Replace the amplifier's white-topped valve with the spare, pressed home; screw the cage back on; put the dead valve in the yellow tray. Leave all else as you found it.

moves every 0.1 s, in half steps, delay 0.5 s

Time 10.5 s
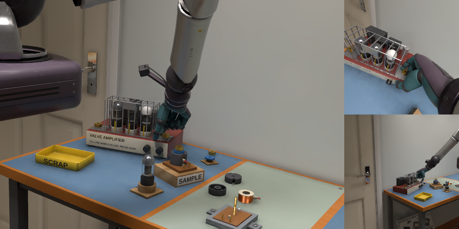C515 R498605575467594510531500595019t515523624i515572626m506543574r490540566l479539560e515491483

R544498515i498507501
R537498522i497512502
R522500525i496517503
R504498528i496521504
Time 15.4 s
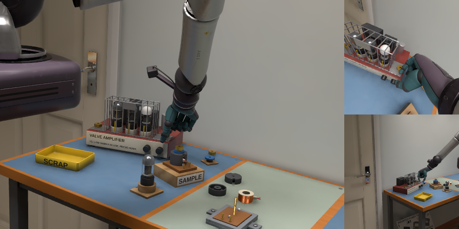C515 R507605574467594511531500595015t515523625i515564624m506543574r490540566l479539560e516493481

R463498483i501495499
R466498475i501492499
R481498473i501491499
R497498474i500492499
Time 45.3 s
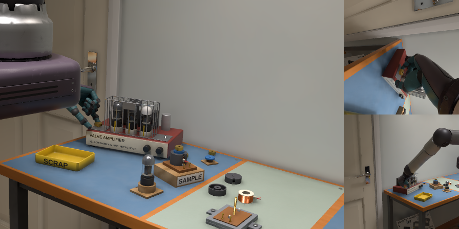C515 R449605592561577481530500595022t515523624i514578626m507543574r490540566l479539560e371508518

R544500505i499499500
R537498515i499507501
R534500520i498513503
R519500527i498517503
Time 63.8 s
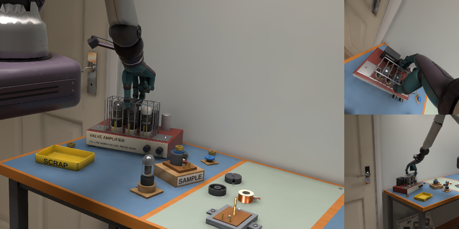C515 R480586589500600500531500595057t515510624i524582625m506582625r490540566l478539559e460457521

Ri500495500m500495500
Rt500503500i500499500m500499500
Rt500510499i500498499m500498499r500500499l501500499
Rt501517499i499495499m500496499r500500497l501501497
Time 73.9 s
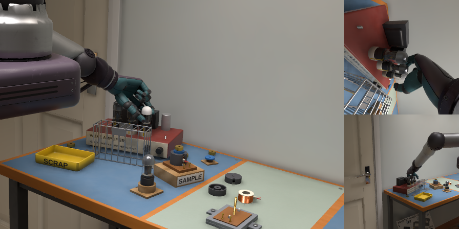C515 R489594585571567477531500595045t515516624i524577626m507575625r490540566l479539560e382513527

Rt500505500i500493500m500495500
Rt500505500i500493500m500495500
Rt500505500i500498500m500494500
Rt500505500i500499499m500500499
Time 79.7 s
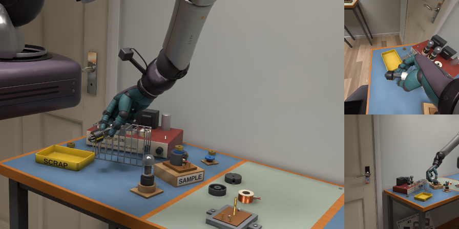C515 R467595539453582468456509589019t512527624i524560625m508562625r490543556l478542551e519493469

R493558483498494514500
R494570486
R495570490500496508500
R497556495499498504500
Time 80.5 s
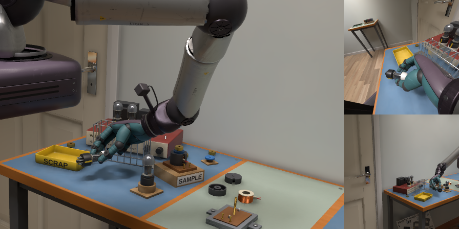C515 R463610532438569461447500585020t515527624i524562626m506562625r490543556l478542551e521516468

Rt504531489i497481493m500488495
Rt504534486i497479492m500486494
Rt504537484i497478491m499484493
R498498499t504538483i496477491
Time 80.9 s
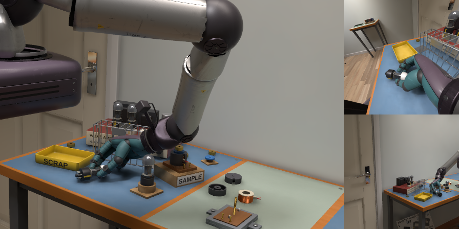C515 R463617531438567461446500584020t516527624i524562626m506561625r490543556l478542551e520521470

Ri495477490
Rt505538483m499484492
hold
hold
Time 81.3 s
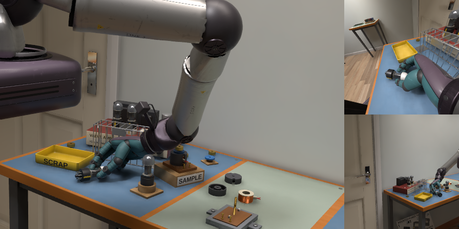C515 R463617531438568461446500584019t516527624i524562626m507561625r490543556l478542551e520521470

hold
hold
hold
Rt504533487i496481493m499486494
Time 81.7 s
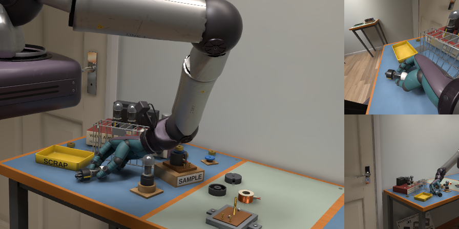C515 R463617532438568461446500584019t515528624i524562626m506561625r490543556l478542551e520521470

R499500498t502514496i498492497m500494497
R499502498t500499500i500501500m500501500
Rt500497500i501503500m500503500
Rt500496500i500504500m500505500
Rt500489499i500515499m500516500r500499504l500499503
Rt500478499i499522499m499528499
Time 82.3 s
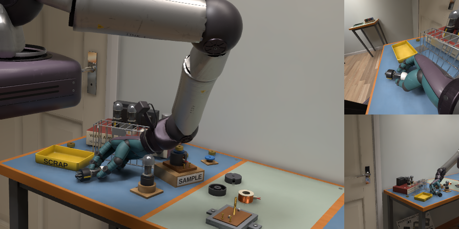C515 R463617532438568461446500584020t515527624i524562626m507561626r490543556l478542551e520521470

Rt500485500i499518500m499530499r500498507l501498506
Rt500492500m498524498l500499504
Rt500501500i500502500m498514498r500500503l500500503
Rm498506499r500500502l500500502
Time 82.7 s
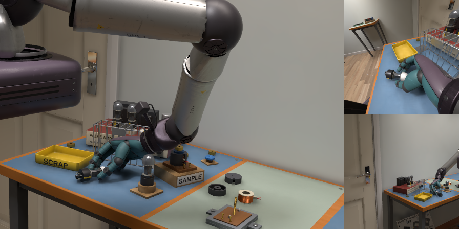C515 R463617531438568461446500584030t515522624i524568626m507566625r490543556l478542551e520521470

Rm499501501r500500502
R501498498m499497502
R499486498m500494502r500500502l501500501
R499470498m500492502r500499501
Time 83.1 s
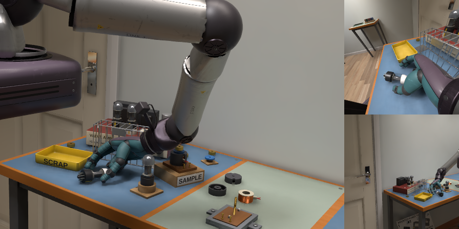C515 R463617531438568461446500584069t515507624i523586626m506596623r490541563l478540557e520521470

R499454496498504499500m501492501
R502444494497508497500m501493500l500499501
R508446488493516494500m501496500
R511454483491522489500
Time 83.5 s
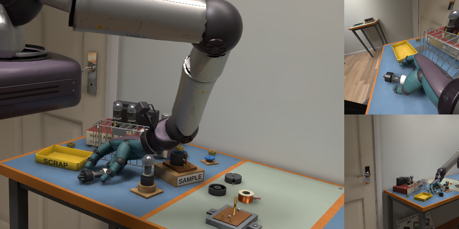C515 R463617531438568461446500584067t515508624i524585625m505596624r490541565l478540558e520521469

R515462477488530486500
R516466474484536483500
R519468472482540482500
R519468470482542482500
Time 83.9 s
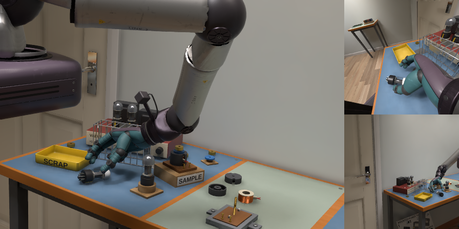C515 R464609531438568462450502586063t515508624i524585625m506586625r490540566l478539559e521513467

R519468470482542482500
R517468470482540482500
R517468470483540480500
R517468472483540480500
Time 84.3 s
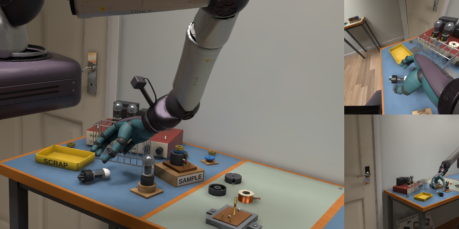C515 R467603527437571468467513594062t515508624i524585625m507586625r490540566l478539560e521500460

R519468472483540480500
R519468472482540482500
R517468472482540482500
R517468472482542482500
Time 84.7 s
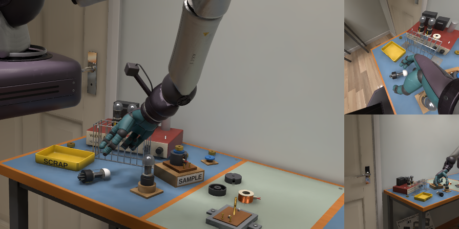C515 R470598523438575475492525596062t515508624i524585625m507586625r490540566l478539560e518485455

R517468472483542480500
R516468474483540480500
R516468474483540480500
R516468474482540482500
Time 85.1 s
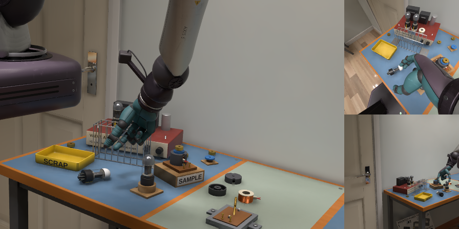C515 R473593519441579482517534592062t515508624i524585625m507586625r490540566l478539560e512470455

R517468472482540482500
R517468472482540482500
R517470472482540482500
R516470474483540480500
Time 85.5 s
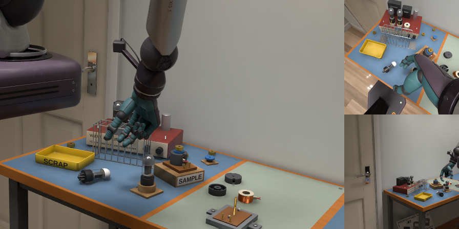C515 R476588514446583487542540581062t515508624i524585625m507586625r490540566l478539560e502456459

R516468474483540480500
R516468474483540480500
R518468474483540480500
R518470476482538482500
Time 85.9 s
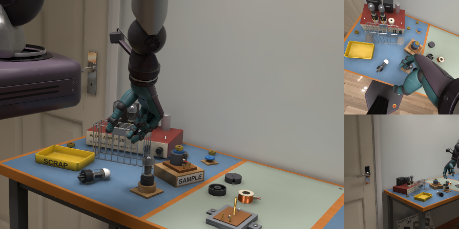C515 R479584510452587490563542565062t515508624i524585625m507586625r490540566l478539560e490444467

R516474480484538483500
R515478484487536481500
R516486488487536480500
R516492494490538478500
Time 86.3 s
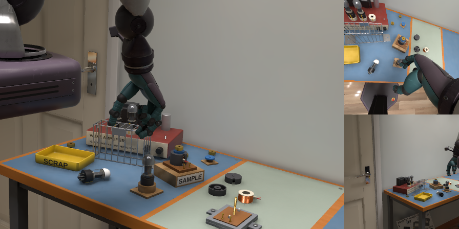C515 R483578505461592491582539541062t515508624i524585625m507586625r490540566l478539560e473435478

R518500503490538476500
R521512515493538473500
R521524527498536470500
R522538540503534468500
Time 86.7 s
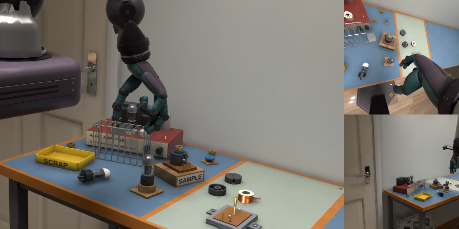C515 R486575503468594492592533519062t515508624i524585625m507586625r490540566l478539560e454433491

R520548546506530466500
R517556547507526469500
R513556539506522475500
R508554528505514483500
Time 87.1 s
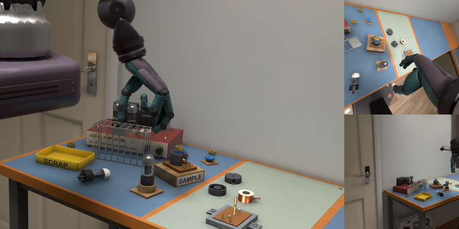C515 R489577505479598494598521500062t515508624i524585625m507586625r490540566l478539560e437440509

R506548514503508490500
R503538505
R502526501
hold
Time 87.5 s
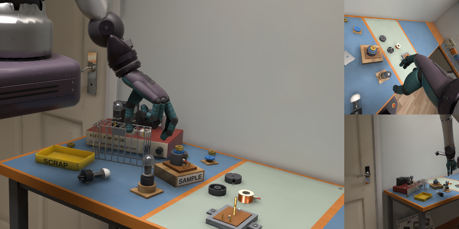C515 R493585513496600499599504484062t515508624i524585625m507586625r490540566l478539560e425456525

R499506498
hold
hold
hold
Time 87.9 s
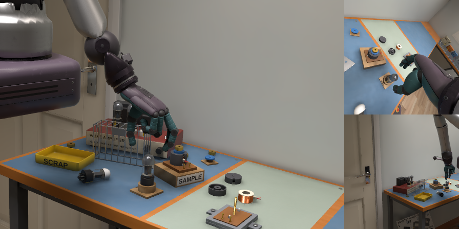C515 R494592515500600500598500480062t515508624i524585625m507586625r490540566l478539560e425464530

hold
hold
R501514496t500506500i500495500m500495500
R504530495
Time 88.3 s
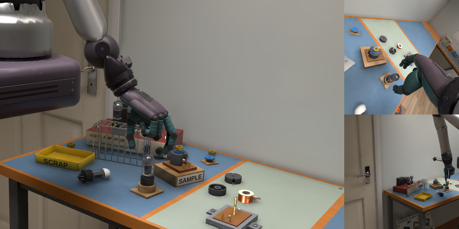C515 R494593515500600500598500480062t515508624i524585625m507586625r490540566l478539560e426464531

R506550495502502501500i500495500m500495500
R504558495t500504500i500495500m500495500
R503552497t500504500i500495500m500495500
R499538496t500504500i500495500m500495500
R501522498t500504500i500495500m500495500
Rt500504500i500495500m500495500
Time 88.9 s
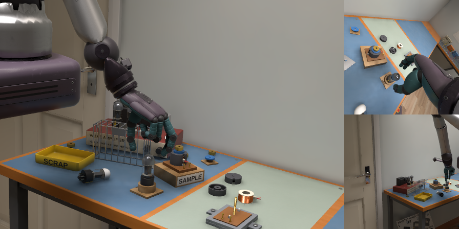C515 R494596515500600500598500480054t515513624i524581625m507582625r490540566l478539560e431467533

Ri500495500m500495500
Rt500503500i500495500m500495500
Rt500503500i500495500m500495500
Rt500504500i500495500m500495500
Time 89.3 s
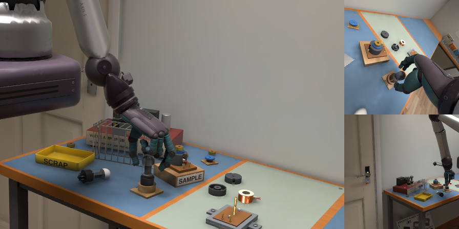C515 R495605515500600501598500480043t515518624i524575625m507576625r490540566l478539560e438472536

Ri500495500m500495500
Rt500504500i500495500m500495500
Rt500504500i500495500m500495500
Rt500504500i500495500m500495500
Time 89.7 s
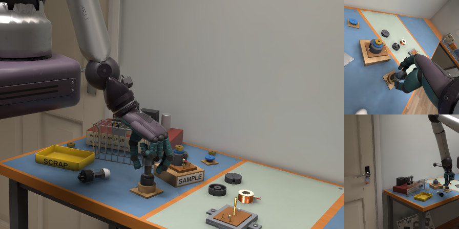C515 R495605515500600501598500480034t515521624i524570625m507570625r490540566l478539560e438473536

Rt500499500i500494500m500498500
Rt500504499i499498499m500498499
Rt501512497i499496498m499496498r500501498l501501498
Rt501519495i499495497m499494497r500500497
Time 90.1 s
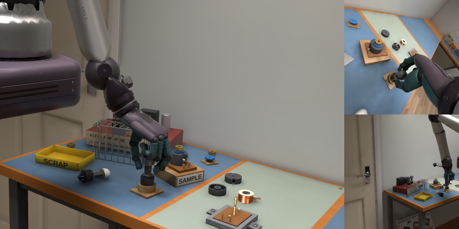C515 R495605515500600501598500480024t515525624i524564625m507564625r490540566l478539560e438473536

Rt501514497i499495498m500495498l501501497
Ri499494498m500494497r500500497
Ri499493498r500500497l500500498
Rl500500498
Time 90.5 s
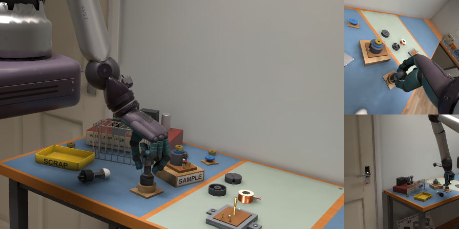C515 R495605515500600501598500480022t515524624i524561626m507562625r490540566l478539560e438473536

Rt501513497r500500497l500500498
hold
Rt501514496r500501497l500501498
Rm500493498l500501498
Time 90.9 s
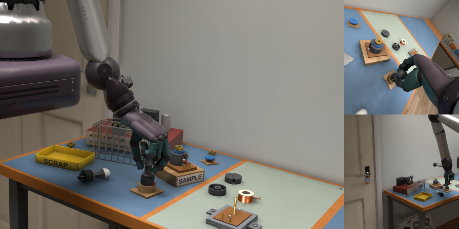C515 R495605515500600501598500480020t516527624i524561625m506562625r490540562l479540556e438473536

R499494498t501515496i498493498r500501498l500501498
R499482498498500499500r500501498l500501498
R499470498
R499460496i499492497r500501499
R499458496t501515496m499492496r499502499
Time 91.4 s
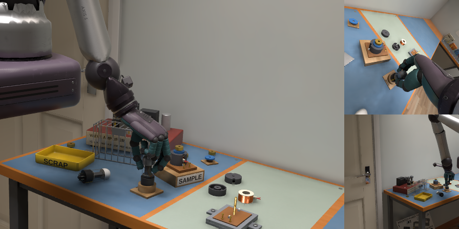C515 R495605515500600501598500480020t516527624i524561625m506562625r490541558l478541553e438473536

R501466496
R501476498
hold
hold
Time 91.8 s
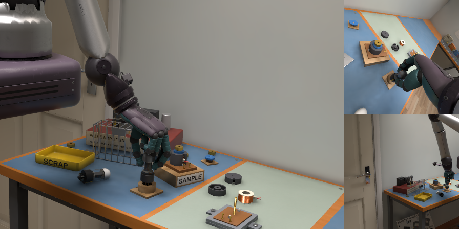C515 R494601515500600500598500480020t516527624i523561625m506562625r490542556l478542551e434470535

hold
hold
hold
hold
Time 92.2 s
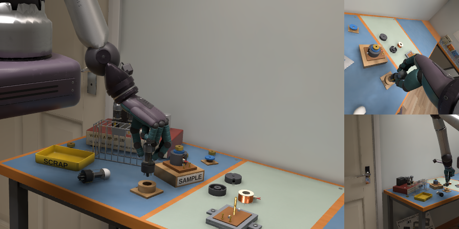C515 R494597515500600500598500480019t516527624i524561625m506562625r490543556l478542551e430467533

hold
hold
hold
R501500496
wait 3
R499496502500494500500
R498492508500486500500t500516496m500493498
R495488517500476500500
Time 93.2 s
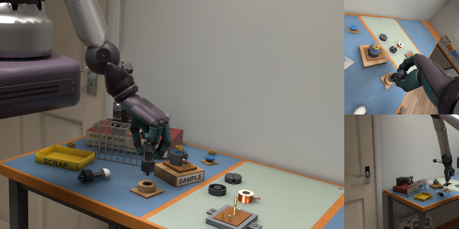C515 R494597515500600500598500480019t516527624i524561625m506562625r490543556l478542551e430467533

R493482525500466500500
R490478533502460501500
R489476538502454501500
R490474541502452501500
R489474543500452500500
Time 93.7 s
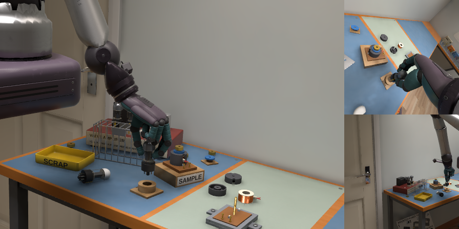C515 R494596516500600499599500484019t515527624i524561625m506562625r490543556l478542551e432464531

R491474545500452500500
R491474545500452500500
R492474548502452501500
R494474548502452501500
